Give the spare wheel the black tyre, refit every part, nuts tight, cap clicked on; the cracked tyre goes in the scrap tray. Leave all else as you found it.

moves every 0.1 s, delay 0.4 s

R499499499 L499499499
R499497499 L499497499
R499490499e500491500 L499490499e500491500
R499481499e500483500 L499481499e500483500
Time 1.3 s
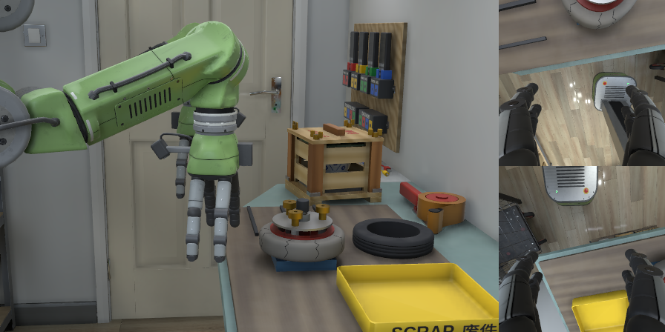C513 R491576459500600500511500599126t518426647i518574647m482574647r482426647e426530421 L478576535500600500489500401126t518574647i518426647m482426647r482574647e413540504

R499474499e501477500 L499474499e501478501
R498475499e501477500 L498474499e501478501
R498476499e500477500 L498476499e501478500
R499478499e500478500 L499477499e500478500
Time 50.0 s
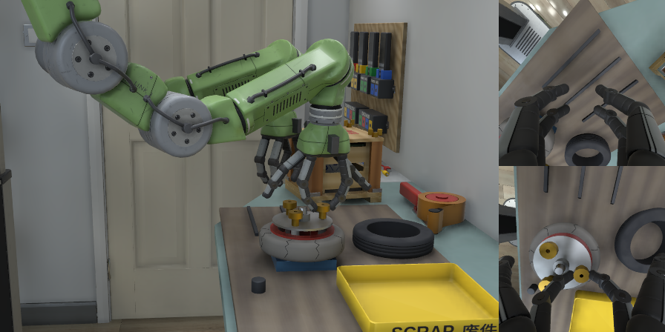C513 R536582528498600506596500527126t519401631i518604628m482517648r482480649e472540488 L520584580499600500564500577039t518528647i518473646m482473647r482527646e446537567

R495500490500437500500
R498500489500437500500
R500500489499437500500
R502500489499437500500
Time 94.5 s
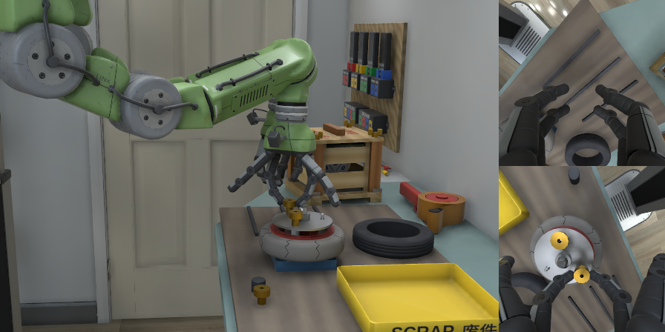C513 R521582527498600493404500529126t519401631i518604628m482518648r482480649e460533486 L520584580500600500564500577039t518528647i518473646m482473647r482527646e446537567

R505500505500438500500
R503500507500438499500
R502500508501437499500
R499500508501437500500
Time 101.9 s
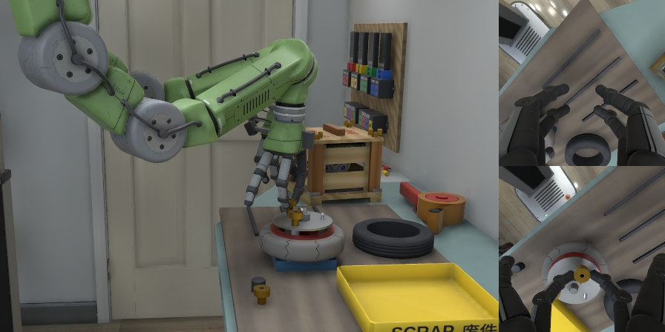C513 R518582532494600503539499592126t519401631i518604628m482519648r482481648e462542487 L520584580499600500564500577039t518528647i518473646m482473647r482527646e446537567

R504500492500438500500
R505500493500438500500
R506500494500437500500
R507500496500437500500
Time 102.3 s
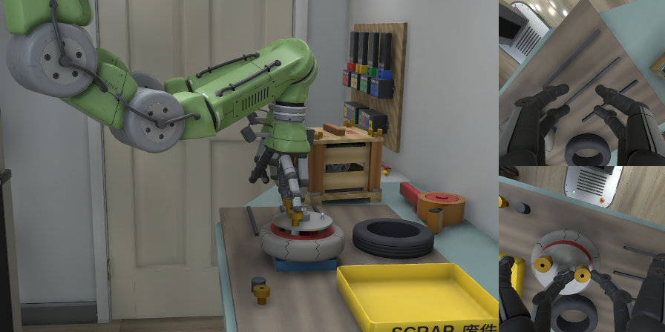C513 R519582529494600497452500588126t519401631i518604628m482519649r482481648e461538487 L520584580499600500564500577039t518528647i518473646m482473647r482527646e446537567

R508499499500438499500
R508499502500437499500
R507499503500437499500
R506499505500437499500
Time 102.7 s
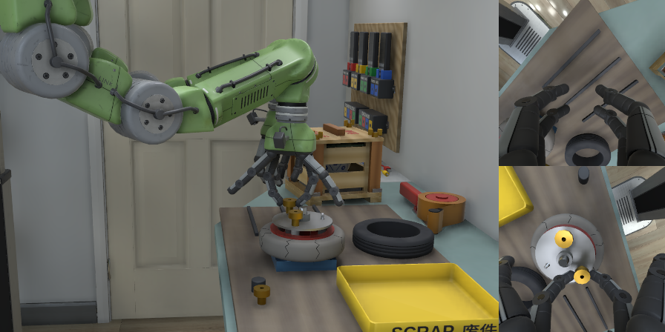C513 R521582526498600493402499518126t519401631i518604628m482518648r482481648e461535486 L520584580499600500564500577039t518528647i518473646m482473647r482527646e446537567

R504499506500438500500
R502499507501438500500
R501499508501437500500
R499499508501437499500
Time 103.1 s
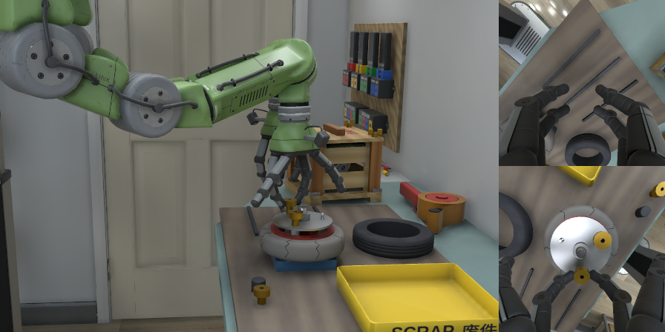C513 R525582527504600494425500434126t519401631i518604628m482518648r482481648e460532486 L520584580499600500564500577039t518528647i518473646m482473647r482527646e446537567

R497498507501437499500
R495497507500438500500
R495496506500442500500
R496497503500462500500
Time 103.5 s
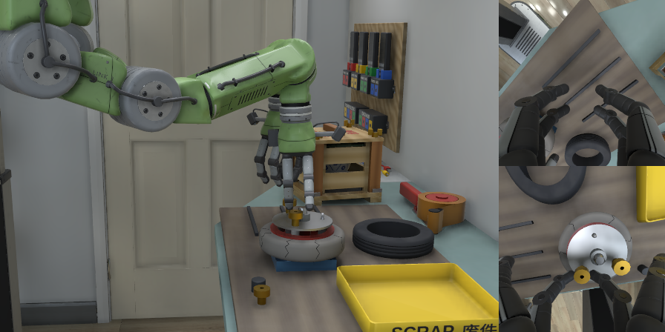C513 R527582531507600500504500400126t519401631i518604628m482518648r482481648e460530486 L520584580499600500564500577039t518528647i518473646m482473647r482527646e446537567

R498498500
R499498499501498500500
hold
hold
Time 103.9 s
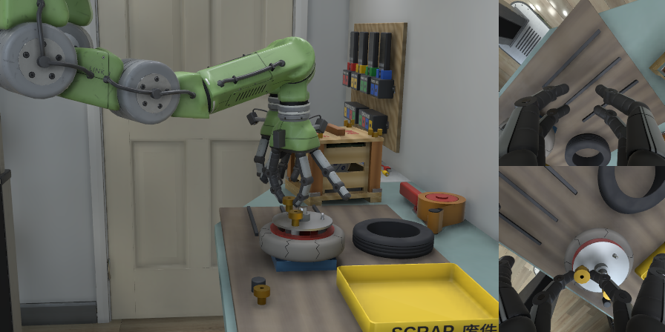C513 R525581534504600505577500436126t519401631i518604628m482518648r482481648e460527486 L520584580499600500564500577039t518528647i518473646m482473647r482527646e446537567

hold
R499495500
R499489498500501500500
R498482492500507500500
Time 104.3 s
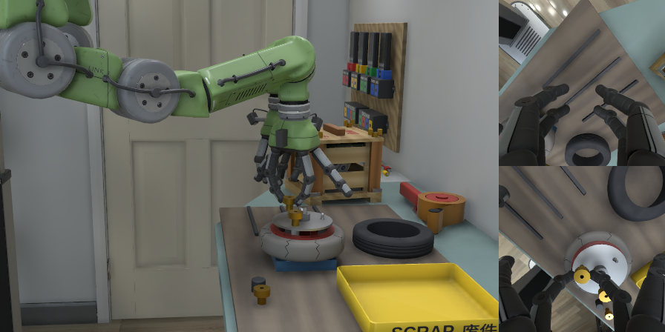C513 R525581534504600506581500441126t519401631i518604628m482518648r482481648e460527486 L520584580499600500564500577039t518528647i518473646m482473647r482527646e446537567

R498479483499515500500
R497485466500531500500
R495494449500545500500
R492499439500553501500
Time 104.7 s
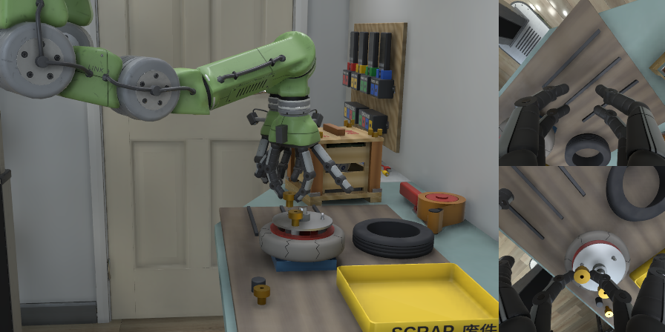C513 R525578534504600506580500440126t519401631i518604628m482518649r482481648e460526486 L520584580499600500564500577039t518528647i518473646m482473647r482527646e446537567

R491499437499555501500
R490500437499556501500
R489500438499556500500
R487501439499556500500
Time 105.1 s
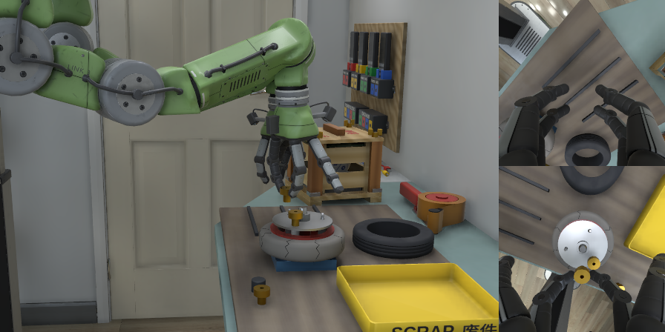C513 R524573518507600504542500409126t519401631i518604628m482518648r482481648e455527479 L520584580499600500564500577039t518528647i518473646m482473647r482527646e446537567

R486501439499555501500
R485503440499555501500
R484507442499554501500
R484520449499549501500
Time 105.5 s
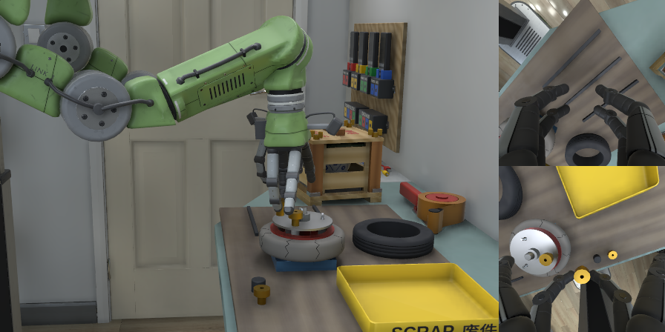C513 R519573492507600499465501406126t519401631i518604628m482518649r482481648e446531470 L520584580499600500564500577039t518528647i518473646m482473647r482527646e446537567

R486534457499541501500
R491547473499527501500
R495553487499513501500
R498547496499504500500
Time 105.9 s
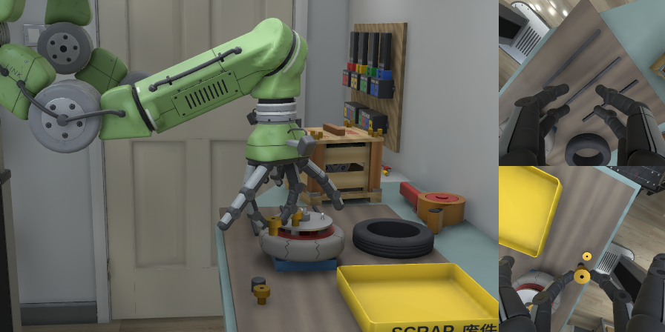C513 R513575468504600495409501458126t519401631i518604628m482518648r482481648e438534465 L520584580499600500564500577039t518528647i518473646m482473647r482527646e446537567

R499536499
R499522501
R498513501
hold
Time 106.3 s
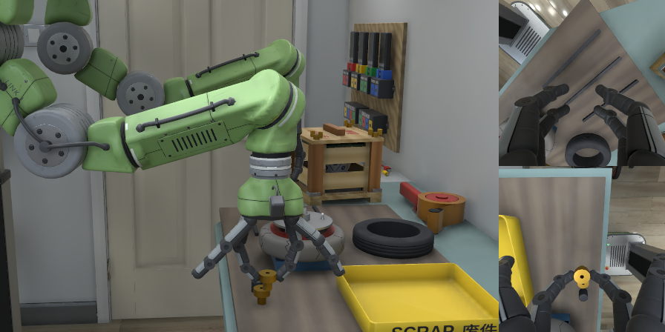C513 R510594458500600494401499490126t519401631i518604628m482518648r482481648e434543464 L520584580499600500564500577039t518528647i518473646m482473647r482527646e446537567

R499501500500500500500
hold
hold
hold
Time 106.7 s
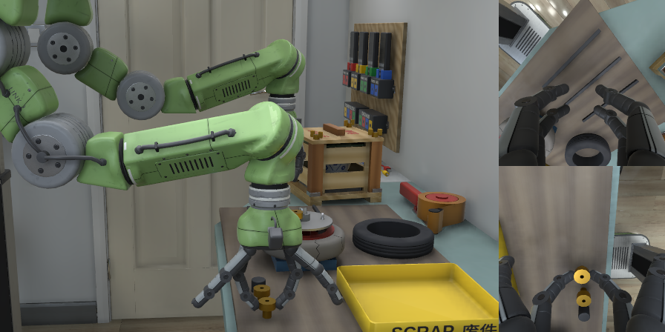C513 R510603459501600493401500490126t519401631i518604628m482518648r482481648e433546464 L520584580499600500564500577039t518528647i518473646m482473647r482527646e446537567

hold
Rm500509500r500491500
hold
hold
Rm500503499r500497499
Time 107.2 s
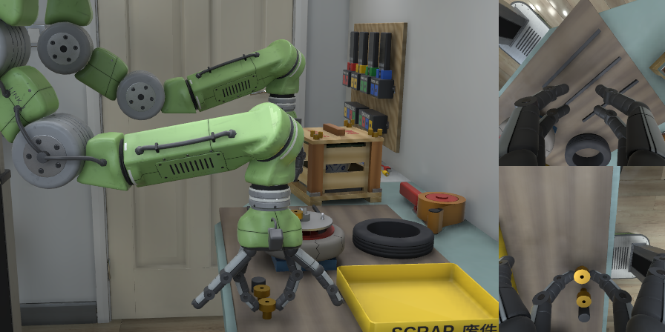C513 R510603459501600493400500490126t519401631i518604628m482518648r482481648e433546464 L520584580499600500564500577039t518528647i518473646m482473647r482527646e446537567

Rm500499499r500501499
Rm500498499r500502499
hold
Rm500499499
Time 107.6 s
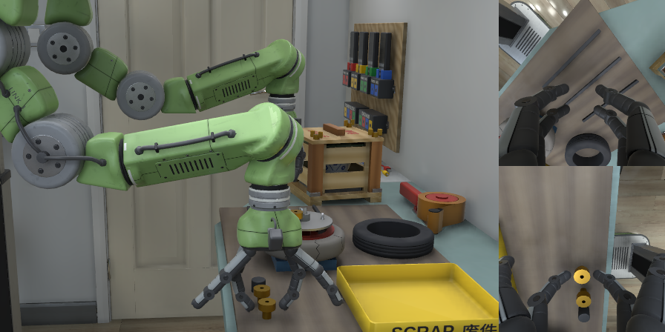C513 R510603459501600493400500490126t519401631i518604628m482526648r482473648e433546464 L520584580499600500564500577039t518528647i518473646m482473647r482527646e446537567

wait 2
R499494500
R499486500
R499472502500503500500
R499462505500510500500
R499459515500526500500
R500464526500541500500
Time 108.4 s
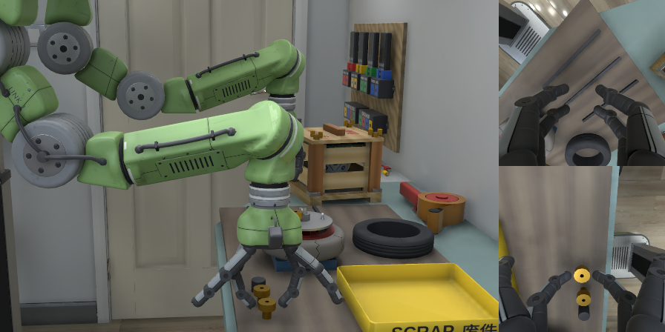C513 R510602459501600493400500490126t519401631i518604628m482524647r482475647e433546464 L520584580499600500564500577039t518528647i518473646m482473647r482527646e446537567

R501476534500551501500
R502487537500555501500e516489505 Le501501500
R503494538500556501500
R503495539501555500500
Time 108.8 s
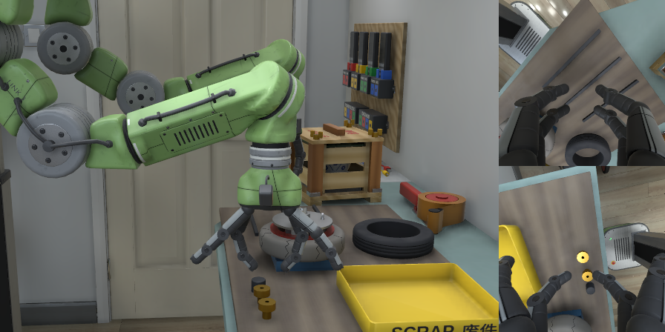C513 R510587463500600493401501515126t519401631i518604628m482524647r482475647e434542464 L520584580499600500564500577039t518528647i518473646m482473647r482527646e446537567

R504495540501555500500
R505494540501556500500
R507494541501556500500
R509495541501556500500
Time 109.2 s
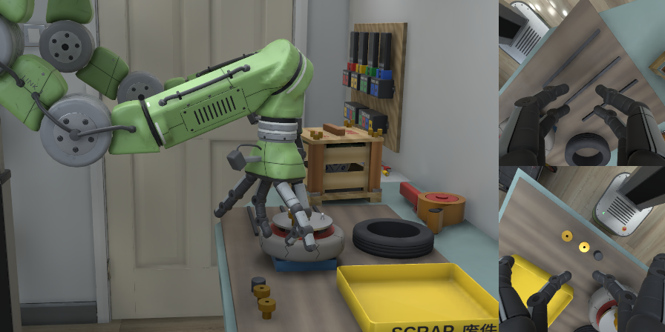C513 R511582478494600495440501580126t519401631i518604628m482524647r482475647e441539466 L520584580499600500564500577039t518528647i518473646m482473647r482527646e446537567

R511495540501556500500
R512494539500556500500
R513494538500555500500
R513495535501552500500
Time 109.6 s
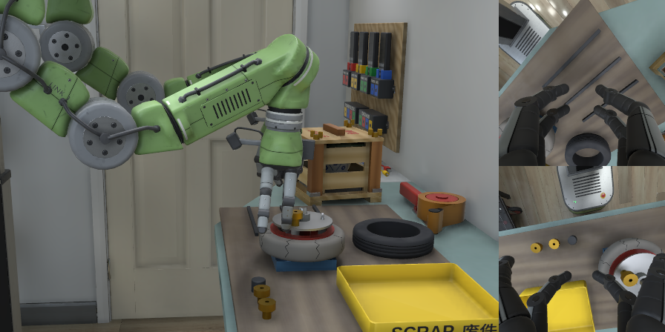C513 R514580495493600501516501599126t519401631i518604628m482524647r482475647e448541470 L520584580499600500564500577039t518528647i518473646m482473647r482527646e446538567

R510498526501541499500
R507501517501528499500
R503502508501514499500
hold
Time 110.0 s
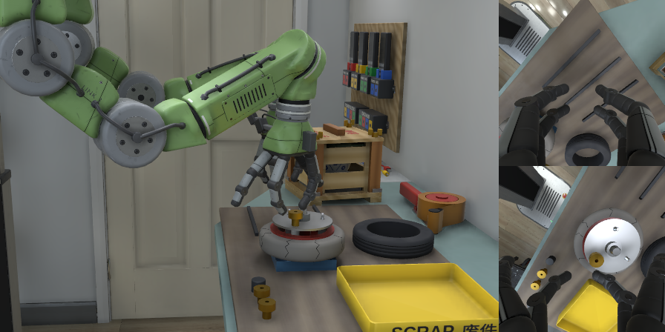C513 R520578512495600504581501558126t519401631i518604628m482524647r482475647e456542477 L520584580499600500564500577039t518528647i518473646m482473647r482527646e446538567

hold
hold
hold
hold
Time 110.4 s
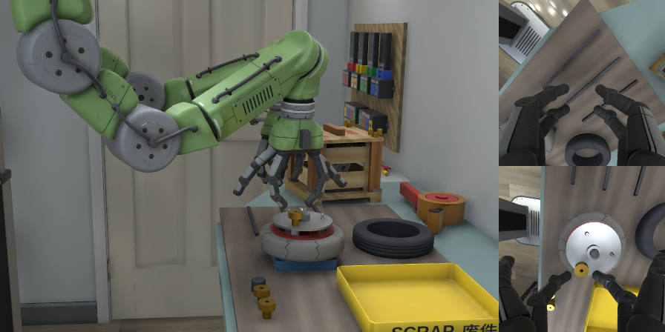C513 R523578519498600506596500527126t519401631i518604628m482524647r482475647e461544481 L520584580499600500564500577039t518528647i518473646m482473647r482527646e446538567

hold
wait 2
R498504499i500499500
R498509499
R499510500
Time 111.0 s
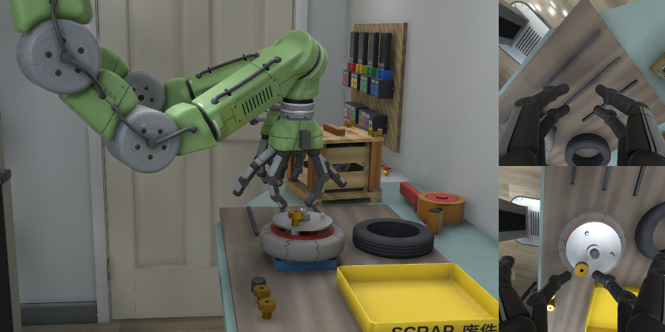C513 R523578518498600507596500527126t519401631i518604628m482524647r482475647e460545480 L520584580499600500564500577039t518528647i518473646m482473647r482527646e446538567

R499508500i500503497
hold
R499501499500500500500
hold
hold
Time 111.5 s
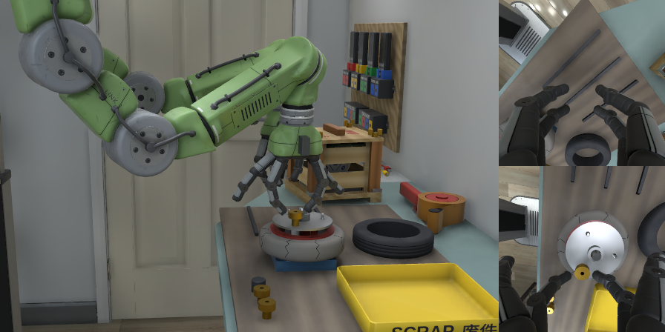C513 R523581518498600507596500527126t519401631i518600632m482524647r482475647e460546480 L520584580499600500564500577039t518528647i518473646m482473647r482527646e446538567

Rm500490500r500509500
Rm500487500r500514500
hold
Rm500486498r500511499
Rm500483496r500517495
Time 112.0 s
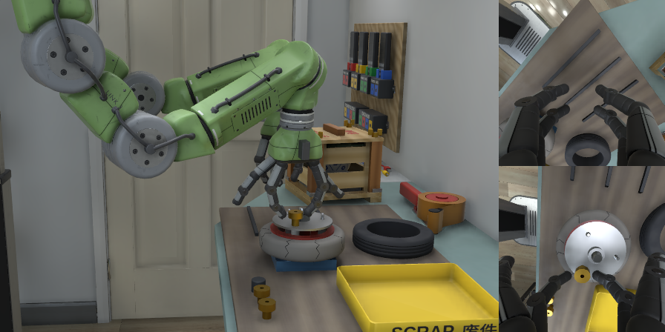C513 R523583518498600507596500527126t519401631i518600631m482524647r482475647e460547480 L520584580499600500564500577039t518528647i518473646m482473647r482527646e446538567

Rm500483496r500517495
hold
hold
hold
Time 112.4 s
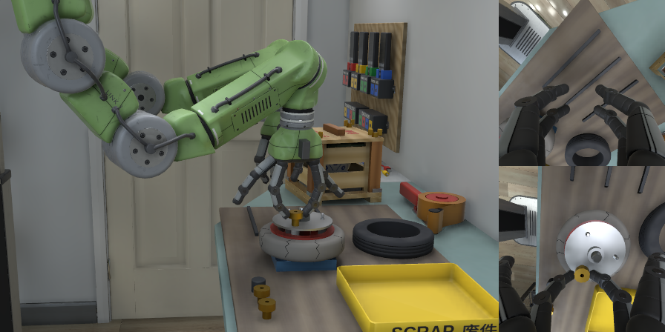C513 R523582518498600507596500527126t519401631i518601631m482518649r482481649e460546480 L520584580499600500564500577039t518528647i518473646m482473647r482527646e446538567

R496501498500475500500
R493501496500450500500
R492501494500439500500
R493501492500438501500
R495501491500437501500
R496501490500436500500
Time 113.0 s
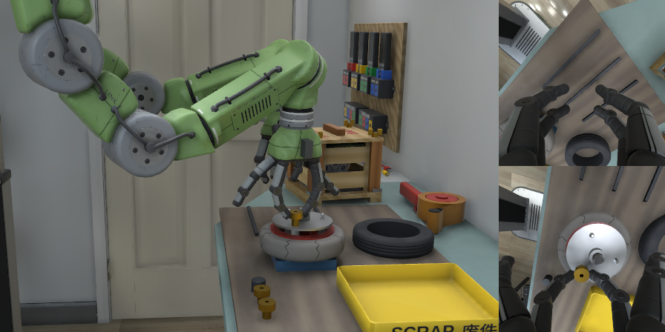C513 R522582518497600506588500548126t519401631i518601631m482517649r482481649e460546480 L520584580499600500564500577039t518528647i518473646m482473647r482527646e446538567

R498501490500436500500
R500501490500436500500
R502501491500437500500
R504501492500437500500
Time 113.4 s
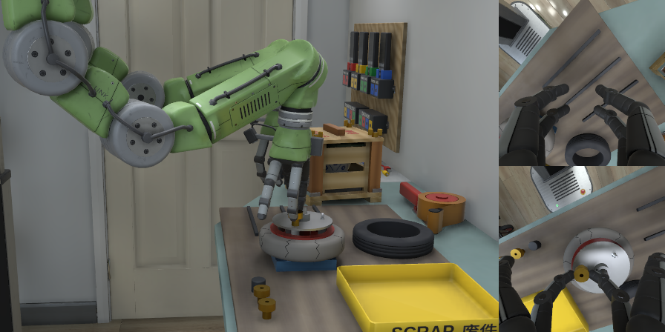C513 R520582515493600501519500598126t519401631i518601631m482517650r482481649e459542480 L520584580499600500564500577039t518528647i518473646m482473647r482527646e446538567

R506501493500437500500
R506501495500437500500
R507501497500437499500
R507501499500436499500
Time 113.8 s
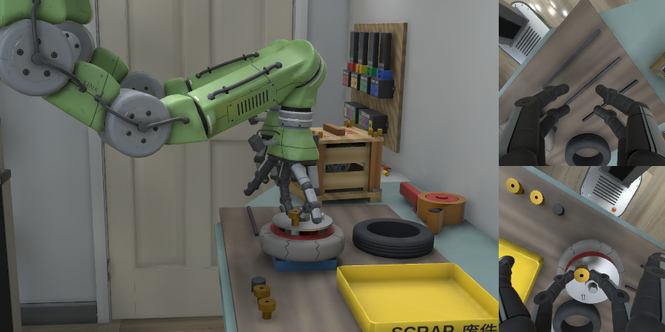C513 R520582512495600496435500576126t519401631i518601631m482517650r482481649e458538479 L520584580499600500564500577039t518528647i518473646m482473647r482527646e446538567

R507501501500437500500
R507501502499437500500
R506501504500437499500
R504501506500437499500
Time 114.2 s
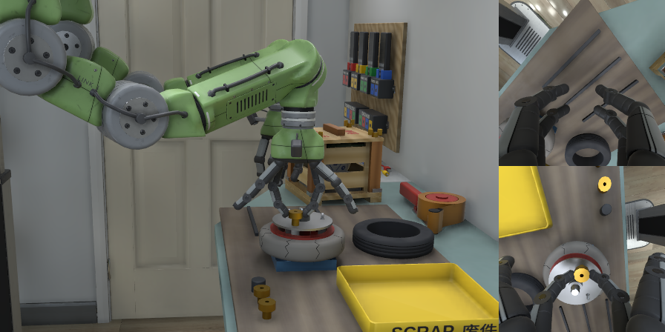C513 R524582510500600494400500496126t519401631i518601631m482518650r482481649e457535478 L520584580499600500564500577039t518528647i518473646m482473647r482527646e446538567

R503501507500437499500
R501501507500437500500
R499501508501437500500
R497501508501437500500
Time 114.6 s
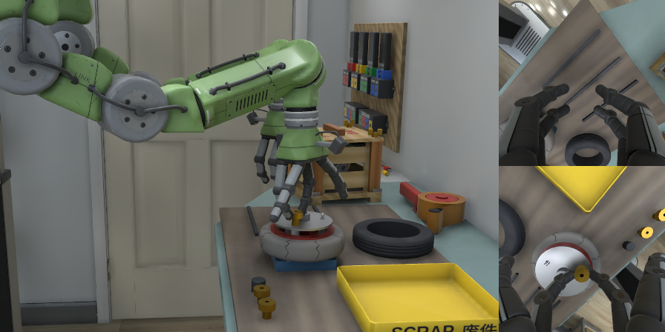C513 R527582512505600496441500420126t519401631i518601631m482517650r482481649e457533478 L520584580499600500564500577039t518528647i518473646m482473647r482527646e446538567

R495501507501437500500
R494501506500441500500
R495501503500462499500
hold
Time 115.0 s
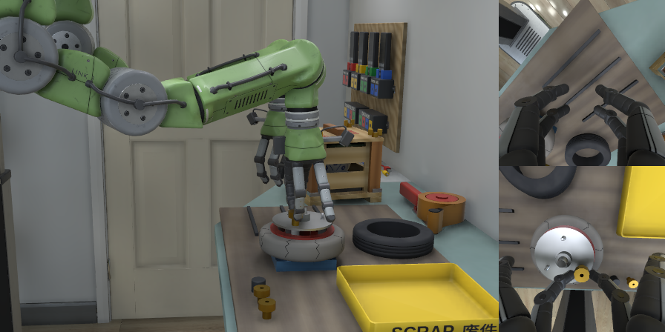C513 R528582515506600502526500403126t519401631i518601631m482517650r482481649e457530478 L520584580499600500564500577039t518528647i518473646m482473647r482527646e446538567

R499501499501498500500
R499501499
hold
R499501499500500500500m500506500r500495500
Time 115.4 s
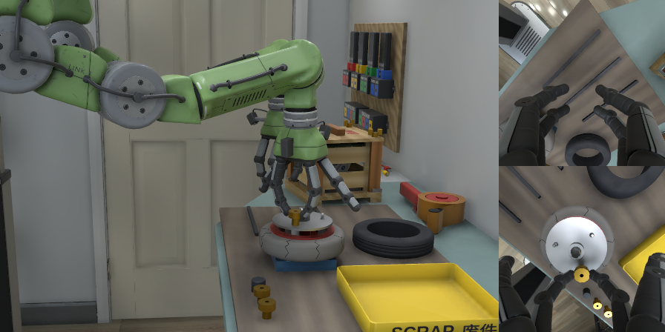C513 R527582518504600505580499440126t519401631i518601631m482517650r482481649e456528478 L520584580499600500564500577039t518528647i518473646m482473647r482527646e446538567

Rm500511500r500492500
Rm500514500r500490500
Rm500507499r500495499
Rm500499498r500500498
